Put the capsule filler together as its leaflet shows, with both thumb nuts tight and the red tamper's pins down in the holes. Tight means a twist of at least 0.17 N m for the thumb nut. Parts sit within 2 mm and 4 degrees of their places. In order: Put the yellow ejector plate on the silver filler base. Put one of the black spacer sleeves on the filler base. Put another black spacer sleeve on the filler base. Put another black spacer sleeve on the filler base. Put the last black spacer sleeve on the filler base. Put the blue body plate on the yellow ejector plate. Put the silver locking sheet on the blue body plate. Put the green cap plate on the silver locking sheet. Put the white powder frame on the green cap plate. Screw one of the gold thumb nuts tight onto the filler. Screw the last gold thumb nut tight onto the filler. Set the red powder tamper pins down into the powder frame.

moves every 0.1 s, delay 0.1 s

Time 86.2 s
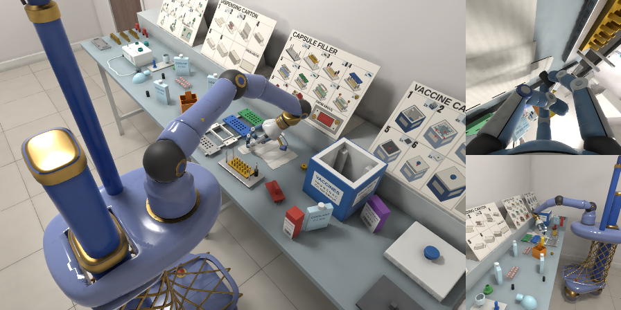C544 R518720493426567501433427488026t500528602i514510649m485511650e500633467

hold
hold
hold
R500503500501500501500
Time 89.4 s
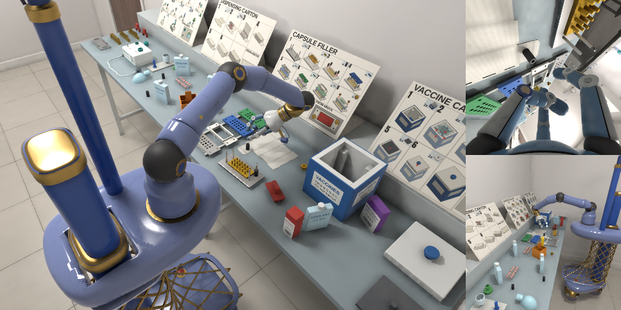C544 R518704493425566503435425487038t500528602i523513647m477514647e499621464

R500465499e500475489
R497461495e498470487
R495456491e492467487
R494455490
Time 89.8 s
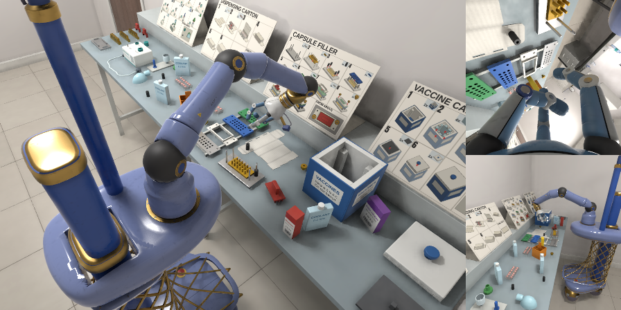C544 R517687491424565503435425487038t500528602i523513647m477514647e497607459

R493455490
R493455490e492470481
R494458490e494473480
R497474494
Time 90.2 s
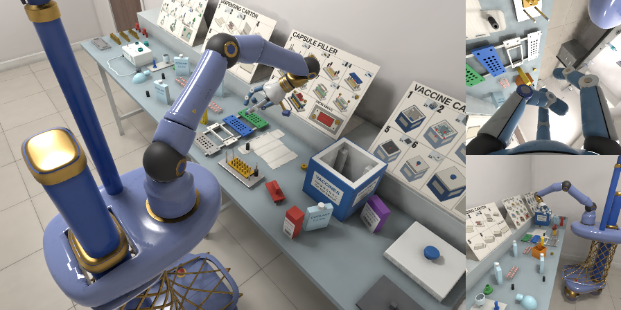C544 R515667487425566503435425487038t500528602i523513647m477514647e493594452

R499491499
hold
R500500500500500500500
hold
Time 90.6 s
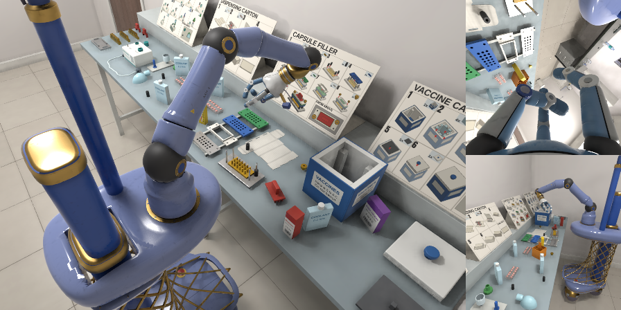C544 R514663486424565502435425487038t500528602i523513647m477514647e492593451

hold
hold
R500501502501501500500
R501502506504501499500
